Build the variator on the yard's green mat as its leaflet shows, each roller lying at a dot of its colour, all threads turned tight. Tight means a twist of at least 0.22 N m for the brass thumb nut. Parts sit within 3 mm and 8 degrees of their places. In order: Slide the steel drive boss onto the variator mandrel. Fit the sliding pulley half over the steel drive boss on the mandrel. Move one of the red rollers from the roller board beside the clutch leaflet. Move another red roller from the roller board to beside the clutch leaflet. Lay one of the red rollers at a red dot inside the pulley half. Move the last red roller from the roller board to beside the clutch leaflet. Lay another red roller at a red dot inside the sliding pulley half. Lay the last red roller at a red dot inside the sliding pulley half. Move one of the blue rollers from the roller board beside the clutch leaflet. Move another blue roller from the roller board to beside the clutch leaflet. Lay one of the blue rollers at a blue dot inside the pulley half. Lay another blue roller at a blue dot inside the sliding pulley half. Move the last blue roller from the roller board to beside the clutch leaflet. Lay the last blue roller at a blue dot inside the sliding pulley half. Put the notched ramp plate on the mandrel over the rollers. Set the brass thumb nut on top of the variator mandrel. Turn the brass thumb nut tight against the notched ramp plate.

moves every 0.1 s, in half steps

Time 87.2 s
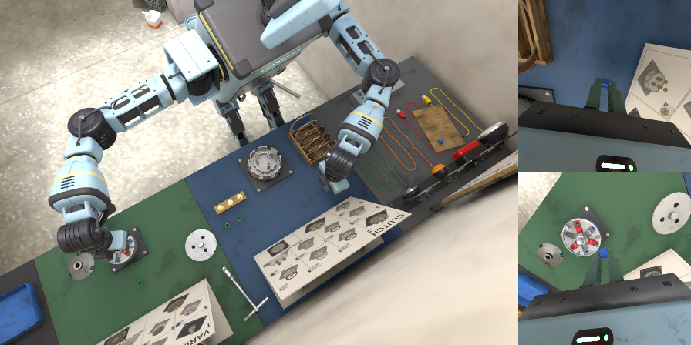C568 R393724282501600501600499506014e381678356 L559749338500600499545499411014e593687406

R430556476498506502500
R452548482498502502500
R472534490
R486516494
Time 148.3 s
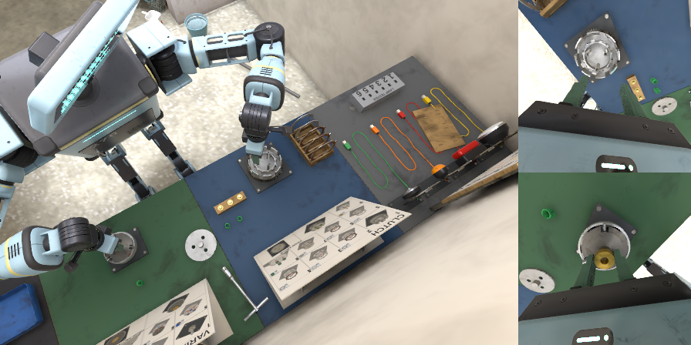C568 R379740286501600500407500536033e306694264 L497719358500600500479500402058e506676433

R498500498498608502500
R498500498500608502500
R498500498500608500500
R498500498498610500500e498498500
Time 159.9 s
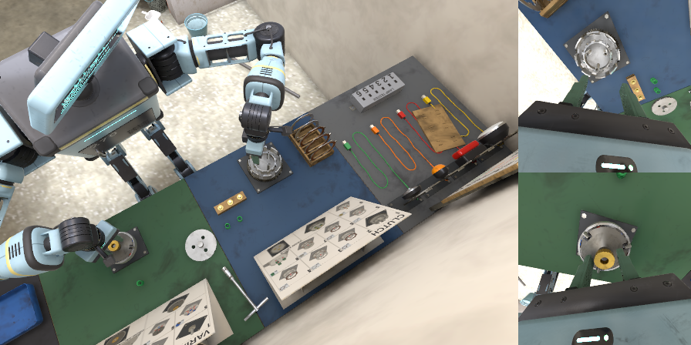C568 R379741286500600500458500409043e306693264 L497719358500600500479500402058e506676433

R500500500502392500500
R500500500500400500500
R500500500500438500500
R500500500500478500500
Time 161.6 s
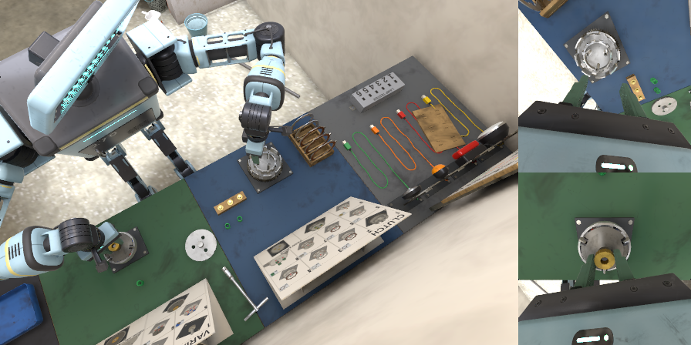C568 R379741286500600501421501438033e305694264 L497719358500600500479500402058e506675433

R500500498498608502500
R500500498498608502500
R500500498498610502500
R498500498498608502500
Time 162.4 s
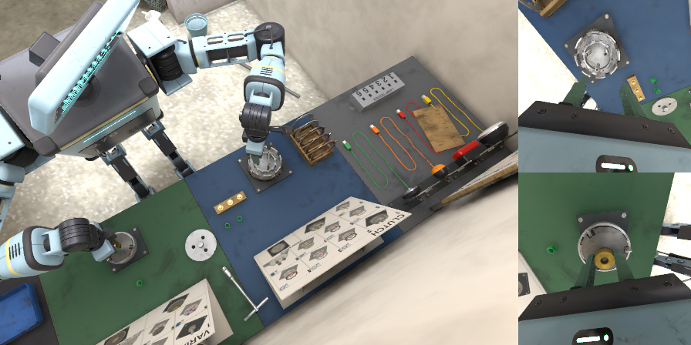C568 R379741286501600500437500577033e305695264 L497719358500600500479500402058e506676433

R498500498498610502500e502500500
R498500498498610500500
R498500500498610500500
R498500500498608502500
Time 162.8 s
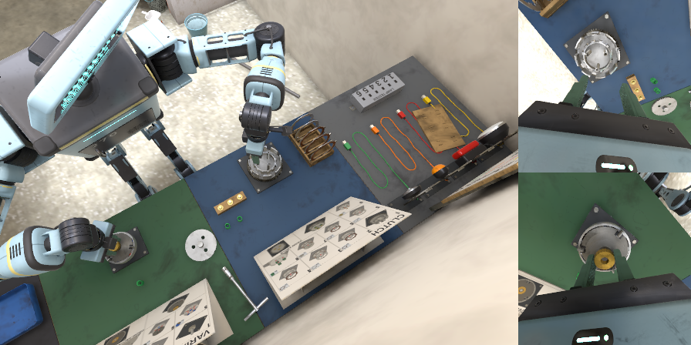C568 R379741286501600500525500597033e306696264 L497719358500600500479500402058e506675433

R498500500498608502500
R498500500498608502500e500500498
R498500500498608502500
R498500500498608502500
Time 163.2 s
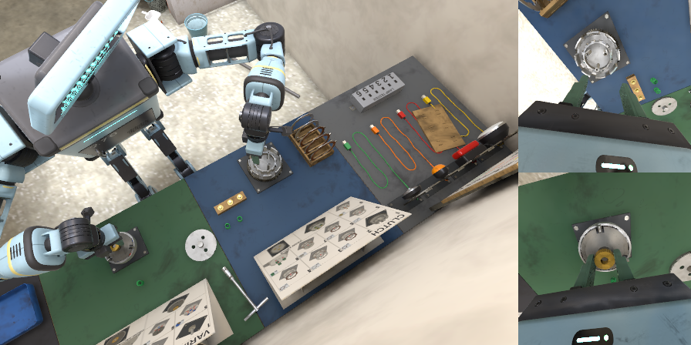C568 R379741286500600500589500547033e306697264 L497719358500600500479500402058e506676433

R498500500498606502500
R498500500500610502500
R498500500500608502500e502502500
R498500500500606502500
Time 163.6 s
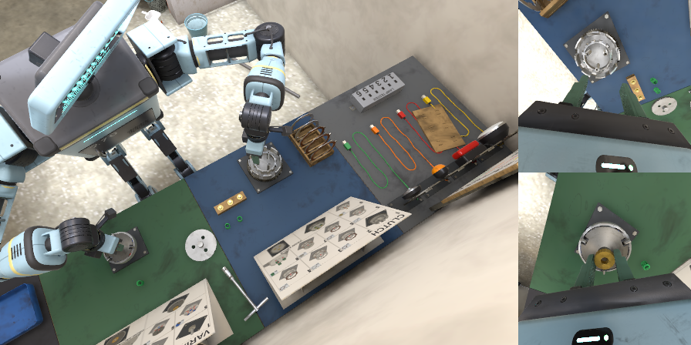C568 R379741286500600500597500476033e306699265 L497719358500600500479500402058e506676433

R498500500500608502500
R498500500500584502510
R498500500500538502500
R500500500500510502500
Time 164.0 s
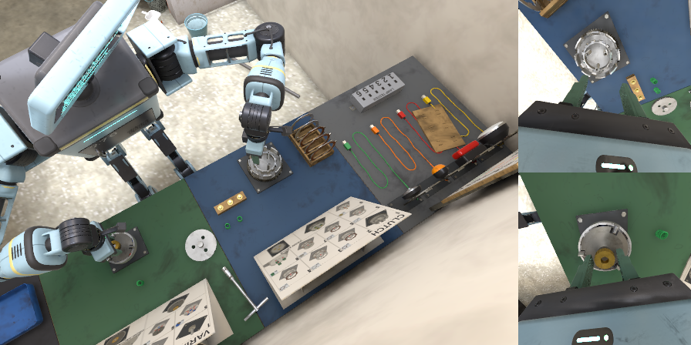C568 R379741286500600500560500420043e306700265 L497719358500600500479500402058e506676433

hold
R500500500500474500500
R500500500500428500500
R500500500502396500500e498488498
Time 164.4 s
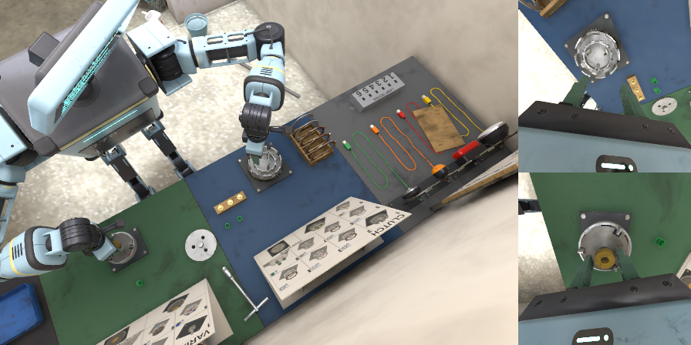C568 R379741286500600500578500438043e306700265 L497719358500600500479500402058e506676433

R500500500502386500500
R500500500500388498500
R500500500500388498500
R500500500500386500500
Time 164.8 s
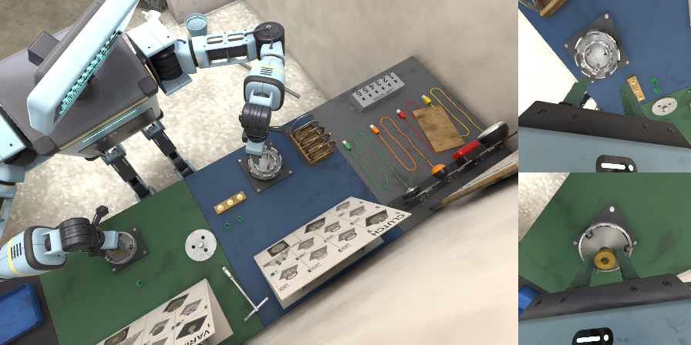C568 R379741286500600500598500519043e306698265 L497719358500600500479500402058e506675433

R500500500500386500500e500490498
R500500500502386500500
R500498500502386500500
R500500500500386500500
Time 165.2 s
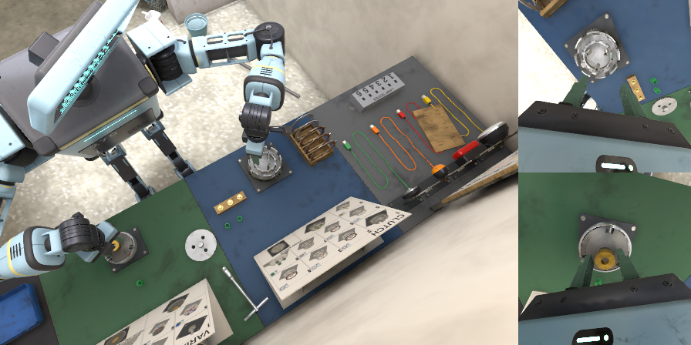C568 R379741286500600500548500588043e306697264 L497719358500600500479500402058e506676433

R500500500500386500500e500490498
R500500500500386500500
R500500500502386500500
R500500500502386500500
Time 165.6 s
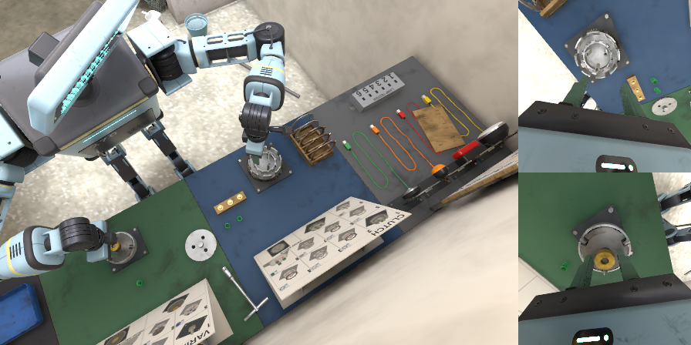C568 R379741286500600500464500593043e306695264 L497719358500600500479500402058e506676433

R500500500502386500500
R500500500500388500500e498490498
R500500500500388500500
R500498500502386500500
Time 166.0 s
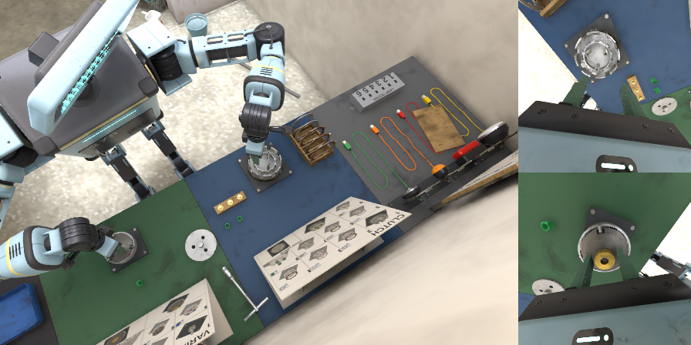C568 R379741286500600500406500533043e306694264 L497719358500600500479500402058e506676433

R500500500502386500500
R500500498500386500500
R500500500500384500500e500490498
R500500500502412500500
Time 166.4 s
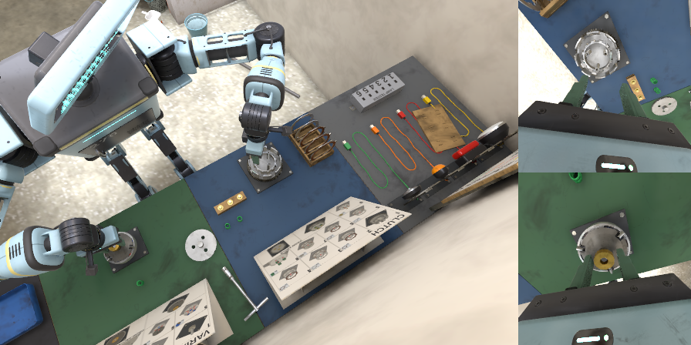C568 R379741286500600500415500448043e306693264 L497719358500600500479500402058e506676433

R500500500500460500500
hold
R500500500500500500500
hold
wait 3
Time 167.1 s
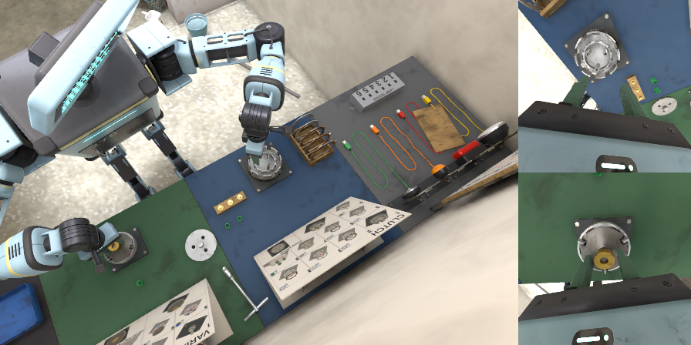C568 R379741286500600500425500434043e306693264 L497719358500600500479500402058e506676433

R500500500500500500460
R500500500500500500460
R500500500500500500465
hold
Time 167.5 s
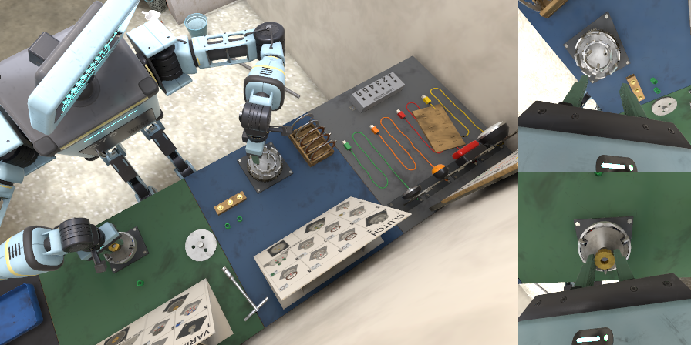C568 R379741286500600500425500434033e306693264 L497719358500600500479500402058e506676433

R500500500500524500500
R500500500500566500500
R498500500500594500500
R498500500500604500500
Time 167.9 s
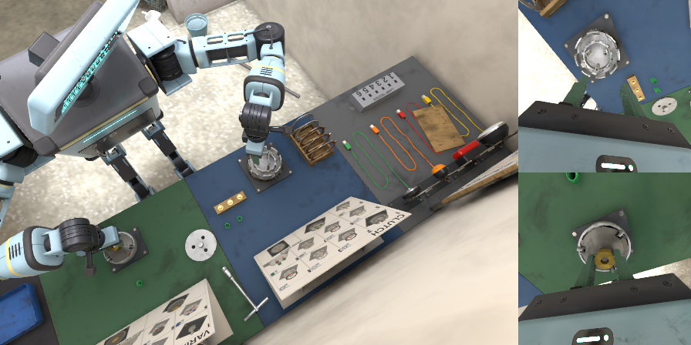C568 R379741286500600500404500471033e305694264 L497719358500600500479500402058e506676433

R500500500498604500500e500500500
R500500500498604502500
R500500500500604500500
R498500500500606500500
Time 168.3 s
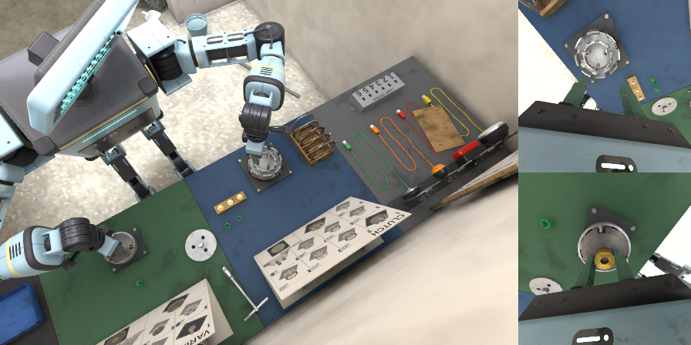C568 R379741286500600500413500549033e306695264 L497719358500600500479500402058e506675433

R498500500500604500500
R500500500500604500500e500500500
R500500500500598500500
R500500500500588500500
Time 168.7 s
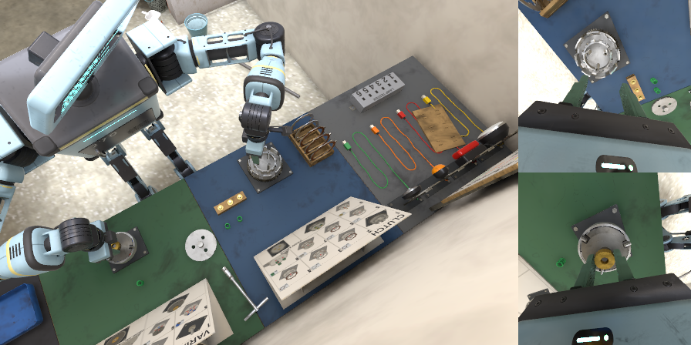C568 R379741286501600500472500596033e305695264 L497719358500600500479500402058e506675433

R498500500498580502500
R498500500498578502500
R500500500500578500500
R500500500498576500500e498498498
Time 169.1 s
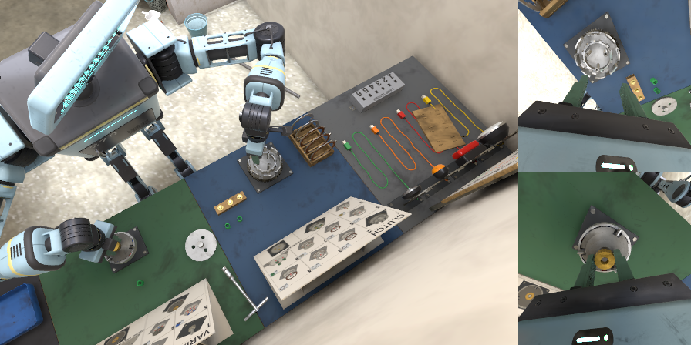C568 R379741286500600500532500595033e306697264 L497719358500600500479500402058e506675433

R500500500498578500500
R500500500500580500500
R500500498500578500500
R498500500500578500500
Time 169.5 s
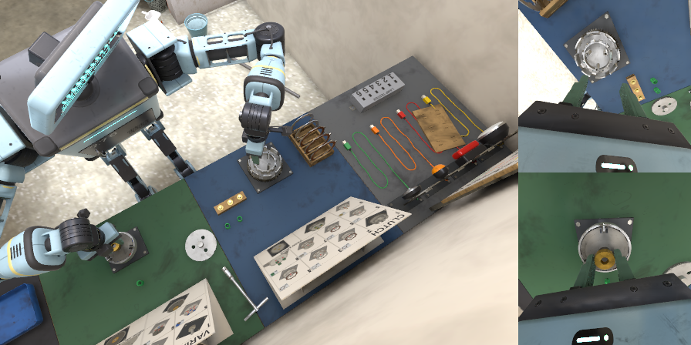C568 R379741286500600500574500567034e306697264 L497719358500600500479500402058e506676433

R498500498498562500500
R500500498498530502500
R500500498500510502500
hold
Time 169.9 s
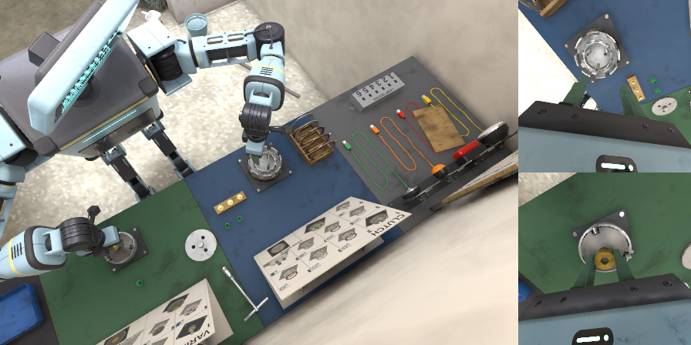C568 R379741286500600500592500538033e306698264 L497719358500600500479500402058e506676433

hold
hold
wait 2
R500500498500502500515
hold
